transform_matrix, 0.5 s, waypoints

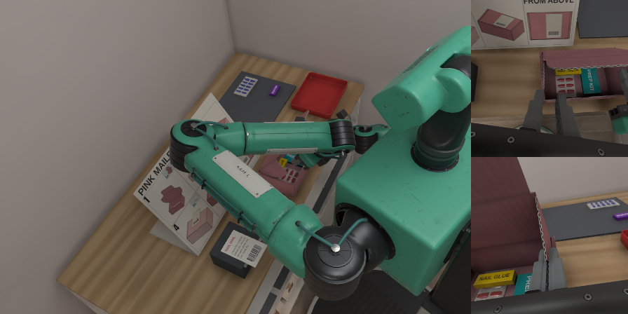R 534 -178 94, 91 34 -23, 35 -94 1, 1. L 419 -25 202, 57 14 -81, 12 -99 -8, 17. Base. Camera -123 524 1232, 52 -33 -79, -67 -73 -14
right matrix: 0.212 0.347 0.914 0.534 0.089 -0.938 0.335 -0.178 0.973 0.010 -0.230 0.094; gripper: 0.001
left matrix: 0.814 0.122 0.568 0.419 0.052 -0.989 0.138 -0.025 0.579 -0.083 -0.811 0.202; gripper: 0.017
base: 0.000 0.000 0.000

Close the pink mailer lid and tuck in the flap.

right matrix: 0.225 0.342 0.912 0.534 0.081 -0.940 0.333 -0.178 0.971 -0.001 -0.239 0.094; gripper: 0.000
left matrix: 0.849 -0.230 0.476 0.411 -0.285 -0.957 0.046 -0.044 0.446 -0.175 -0.878 0.252; gripper: 0.027
